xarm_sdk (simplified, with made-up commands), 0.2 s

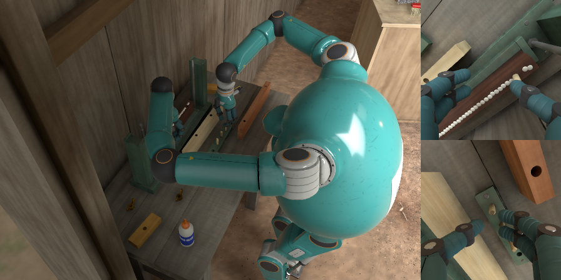R 390 -152 79, 0 0 -100, -90 43 -1, 18, tips 0 -18 146, 12 17 147, -12 17 147. L 518 65 136, 3 0 -100, 71 71 2, 48, tips 0 33 144, 12 -33 147, -12 -33 147. Base. Camera -11 824 1162, 28 -60 -75, -91 -42 0
right.set_servo_cartesian([390.4, -152.3, 78.6, -179.7, -0.1, -115.8])
right.set_gripper_position(118)
right.move_thumb(0.0, -17.8, 145.5)
right.move_index(11.5, 16.9, 146.7)
right.move_middle(-11.5, 16.9, 146.7)
left.set_servo_cartesian([517.6, 65.4, 136.2, 178.9, 1.3, 134.8])
left.set_gripper_position(325)
left.move_thumb(0.0, 32.5, 143.8)
left.move_index(11.5, -32.9, 147.0)
left.move_middle(-11.5, -32.7, 146.7)
base.move(0.0, 0.0, 0.0)

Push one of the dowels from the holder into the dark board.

right.set_servo_cartesian([391.8, -152.1, 78.8, -179.7, -0.2, -115.8])
right.set_gripper_position(119)
right.move_thumb(0.0, -17.7, 145.6)
right.move_index(11.5, 17.4, 146.2)
right.move_middle(-11.5, 17.4, 146.2)
left.set_servo_cartesian([514.6, 66.2, 118.2, 180.8, 0.5, 134.8])
left.set_gripper_position(339)
left.move_thumb(0.0, 34.5, 146.8)
left.move_index(11.5, -33.3, 147.0)
left.move_middle(-11.5, -33.1, 146.8)
